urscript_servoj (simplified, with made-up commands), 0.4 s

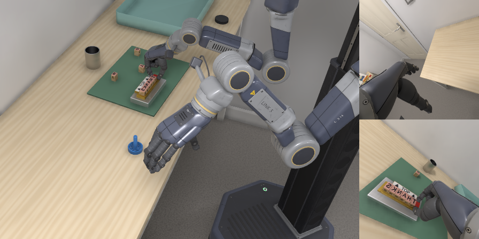R joints 73 -3 -40 106 -14 -68 18, 386 -419 55, 0 -1 -100, 64 -77 1, 6, tips 15 31 124, 16 58 125, 7 45 63, -10 43 56, -22 42 51. L joints -7 46 -6 90 -3 -100 11, 583 120 271, 0 0 -100, -100 0 0, 96, tips 15 12 123, 21 -106 124, 4 -106 125, -13 -107 122, -28 -104 102. Torso joints 650. Base. Camera 900 698 985, -36 -64 -68, -90 44 7
right: servoj([1.2667, -0.0539, -0.7051, 1.8498, -0.2380, -1.1835, 0.3193])
right: rq_move(239)
right: set_thumb([0.015, 0.031, 0.124])
right: set_index([0.016, 0.058, 0.125])
right: set_middle([0.007, 0.045, 0.063])
right: set_ring([-0.010, 0.043, 0.056])
right: set_little([-0.022, 0.042, 0.051])
left: servoj([-0.1190, 0.8094, -0.1016, 1.5745, -0.0568, -1.7476, 0.1845])
left: rq_move(0)
left: set_thumb([0.015, 0.012, 0.123])
left: set_index([0.021, -0.106, 0.124])
left: set_middle([0.004, -0.106, 0.125])
left: set_ring([-0.013, -0.107, 0.122])
left: set_little([-0.028, -0.104, 0.102])
set_torso([0.650])
set_base([0.000, 0.000, 0.0000])

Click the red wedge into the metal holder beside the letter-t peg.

right: servoj([1.2628, -0.0247, -0.7002, 1.8918, -0.1979, -1.2489, 0.2937])
right: rq_move(228)
right: set_thumb([0.015, 0.029, 0.124])
right: set_index([0.015, 0.065, 0.125])
right: set_middle([0.007, 0.044, 0.068])
right: set_ring([-0.010, 0.041, 0.060])
right: set_little([-0.022, 0.040, 0.055])
left: servoj([-0.1192, 0.8097, -0.1017, 1.5753, -0.0569, -1.7486, 0.1846])
set_base([0.000, 0.000, -0.0002])
